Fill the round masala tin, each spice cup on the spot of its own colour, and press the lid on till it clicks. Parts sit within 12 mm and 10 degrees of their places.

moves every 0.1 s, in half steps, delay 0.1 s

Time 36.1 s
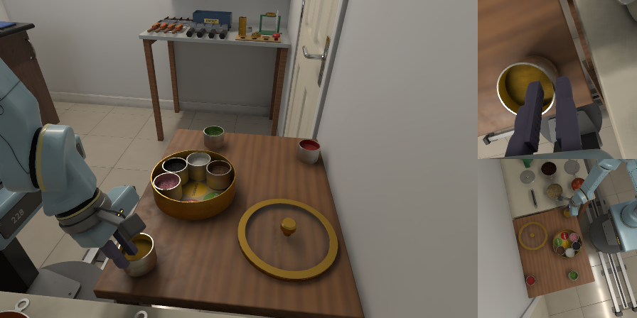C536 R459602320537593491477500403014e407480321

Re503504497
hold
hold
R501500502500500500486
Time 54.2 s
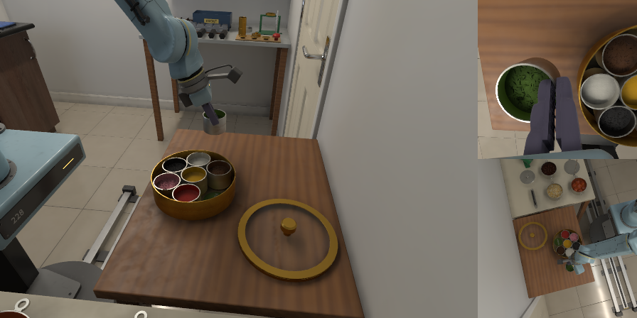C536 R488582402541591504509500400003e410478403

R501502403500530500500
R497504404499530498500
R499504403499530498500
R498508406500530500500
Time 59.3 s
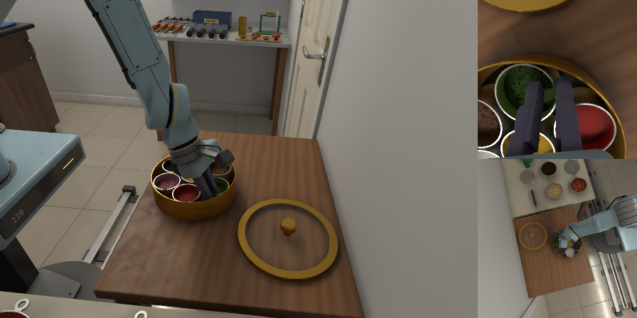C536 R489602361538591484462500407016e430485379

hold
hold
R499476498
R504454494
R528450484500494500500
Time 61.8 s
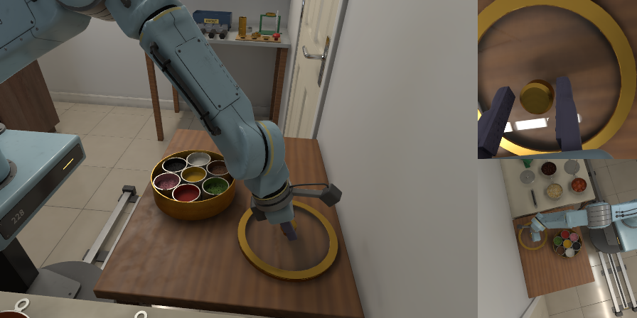C536 R529606340543590497493500400043e450509368

hold
hold
R500500500500500500463
hold
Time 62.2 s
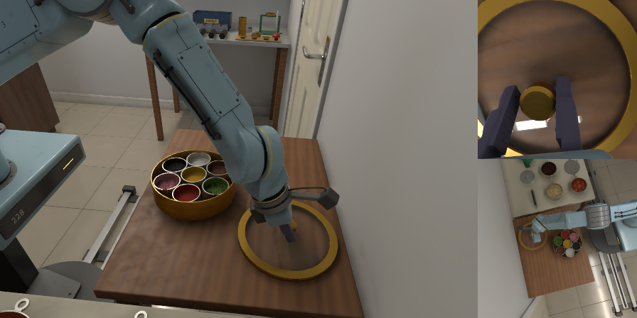C536 R529608341543590497493500400037e450510368

hold
hold
hold
hold
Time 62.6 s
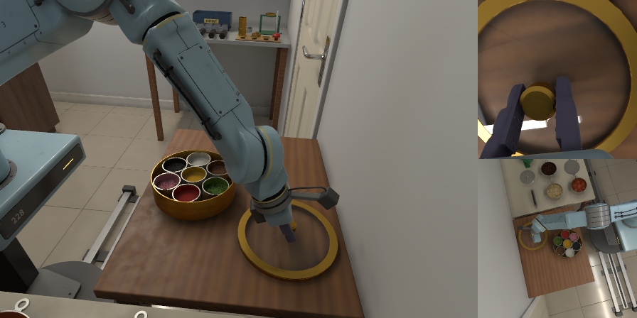C536 R529608341543590497493500400029e450510368

R500474500
R500446500
R497420503500498500500
R488414508500496500500
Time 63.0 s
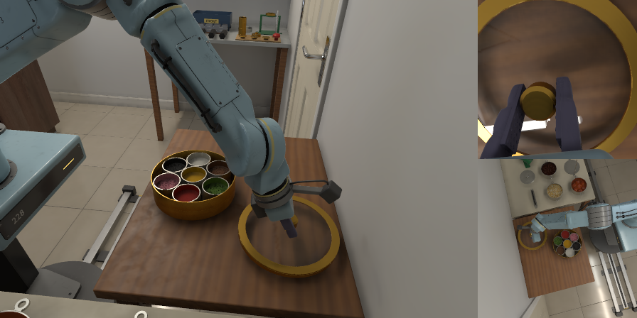C536 R529602341543590497493500400029e449507369

R462432525500494500500
R436458543500492500500
R424484551500490500500
R420496552502490499500
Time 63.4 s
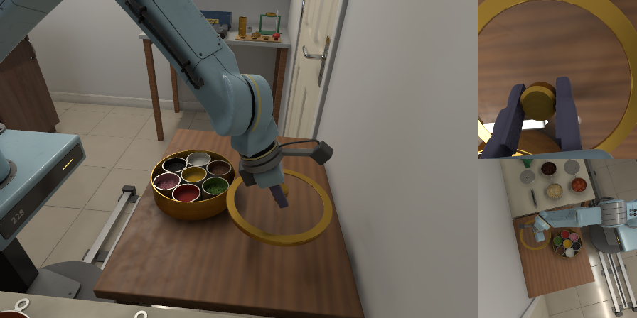C536 R521588346543590499498500400029e439494373

R420502552502490499500
R418502551500490500500
R419504553501492502500
R422504551501492502500
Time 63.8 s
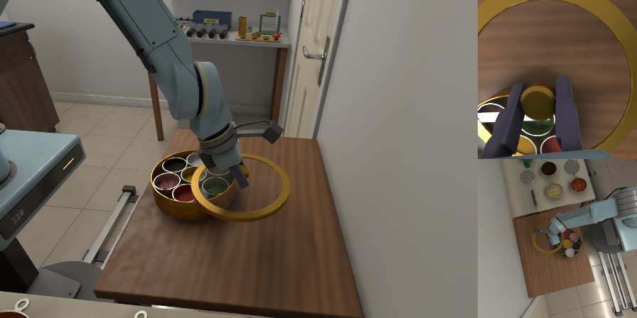C536 R503588358544590502506500400029e428483372

R431506546500492500500
R439510539502492499500
R448512532503494501500
R456512527501494502500
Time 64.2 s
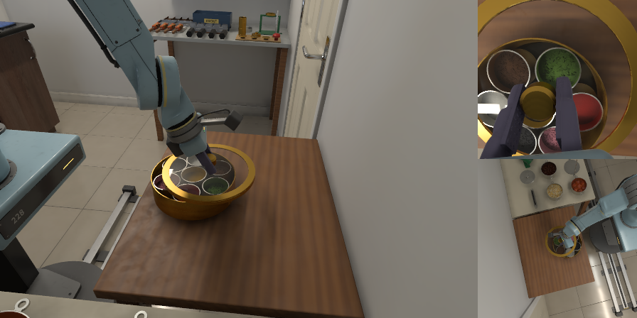C536 R490589367544590504511499401029e421476365

R464510525500494500500
R483506512
hold
hold
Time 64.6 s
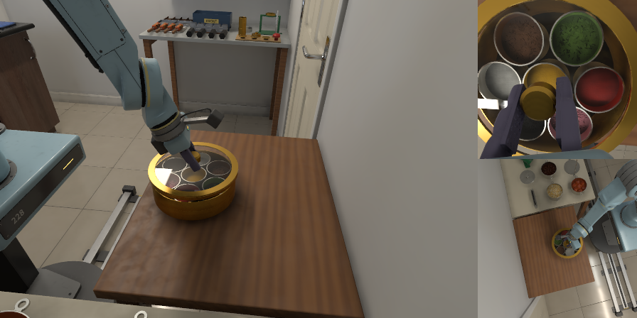C536 R481592372543590506516500401029e420476355

R498498501
hold
hold
R499504498
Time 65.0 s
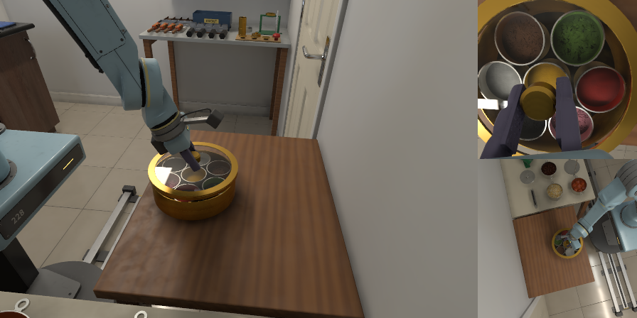C536 R481592373543590506516500401029e419476355

R497508499501500502500
R497510499
R498510501
R500512500
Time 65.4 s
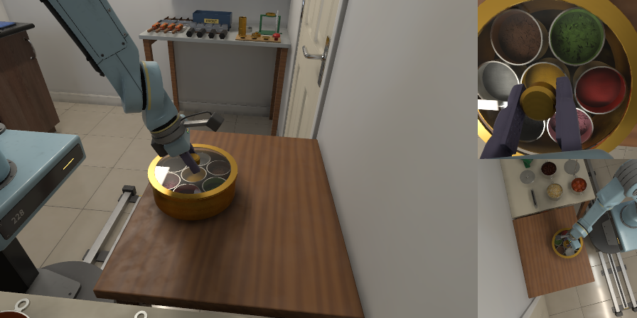C536 R480594372542590507516500401029e421477354

R500510500
R498508501
R498510501
hold
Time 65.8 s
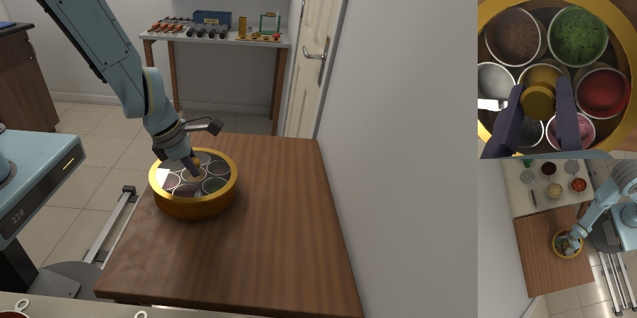C536 R480596372543590506516500401029e423479351

R500498500
hold
hold
hold
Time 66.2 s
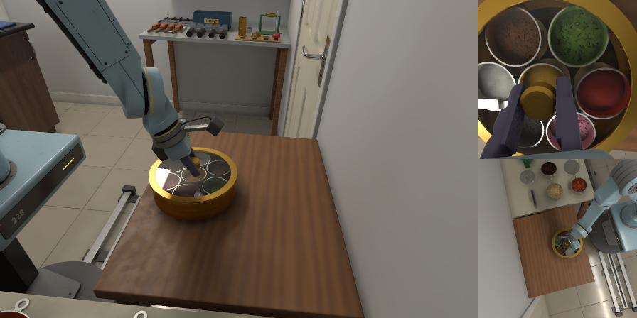C536 R480596372542590507516500401029e423479351

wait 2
R498504501
R498510501
R498516501
R500520500
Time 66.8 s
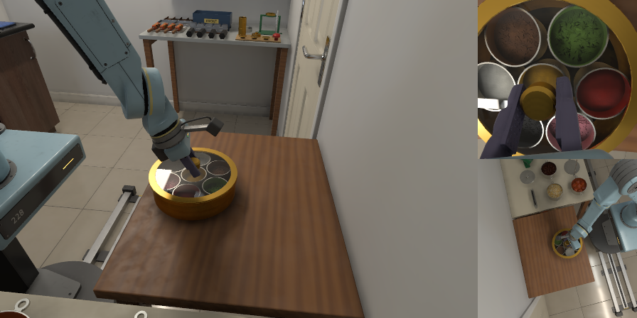C536 R480596372543590506515500401029e423479350

R500520500
hold
hold
R499508498
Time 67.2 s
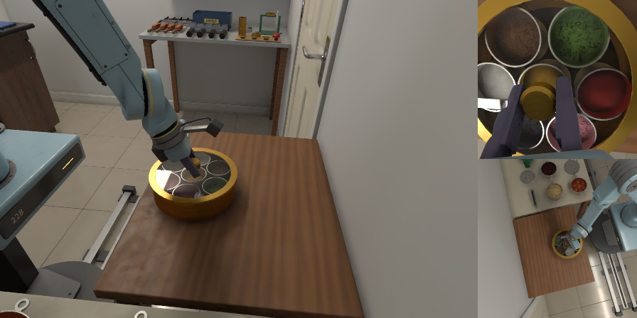C536 R480596372543590507516500401029e423480349

R499498498
R499496498
hold
hold
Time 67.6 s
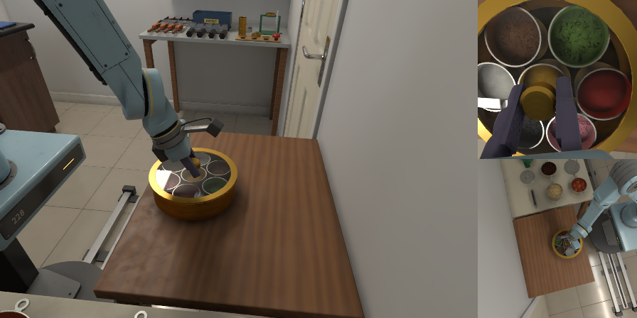C536 R480596372542590507516500401029e423480350

R500498500500500500500
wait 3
R500500500500500500511
hold
hold
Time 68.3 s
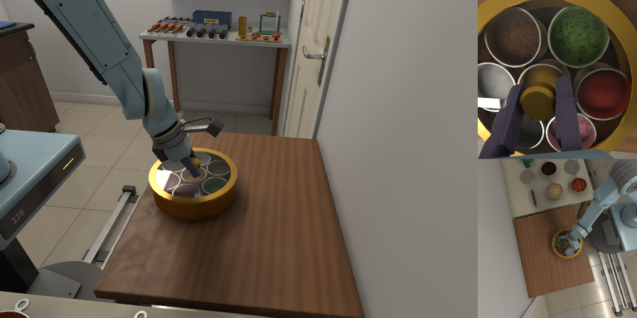C536 R480596372542590507516500401035e423480350

hold
R499492498500500500532
R499472496
R498456494498500501500
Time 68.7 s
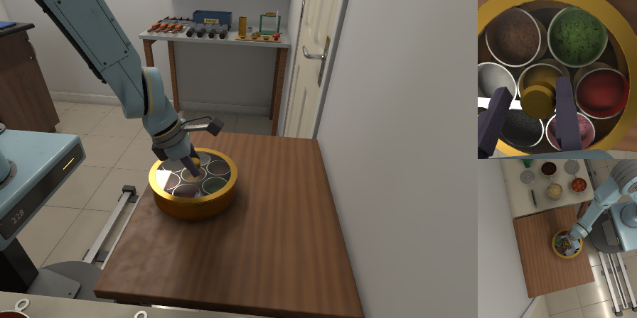C536 R480596372542590507516500401047e422479350

R499452498
R500456500
R497454499e460478562
R487448498500500500500e451476542
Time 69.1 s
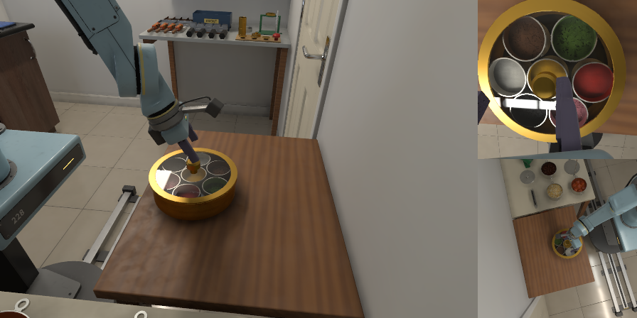C536 R480585372542590507516500401072e414472368

R477442495
R466442499
R457450498
R459458497
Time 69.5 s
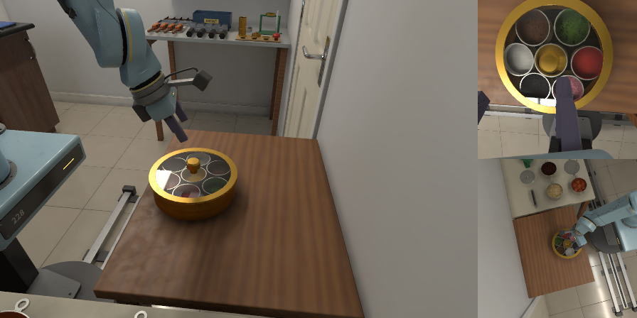C536 R475574371542590507516500401072e401466375

R466466499
R480482498
hold
hold
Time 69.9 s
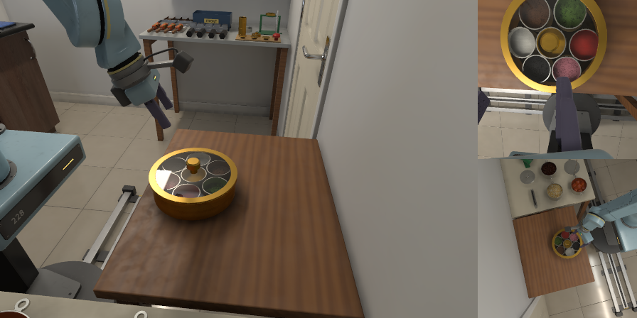C536 R468566371542590507516500401072e390462375

hold
hold
hold
hold
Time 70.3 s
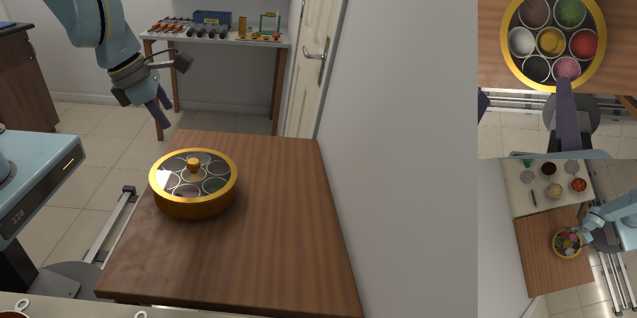C536 R468567371542591507516500401072e390462375

hold
hold
hold
hold
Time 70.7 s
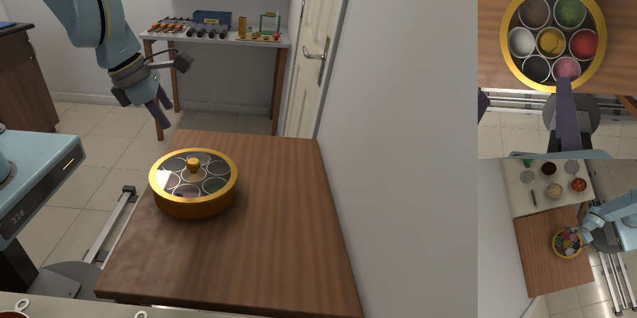C536 R468567371542591507516500401072e390462375

done
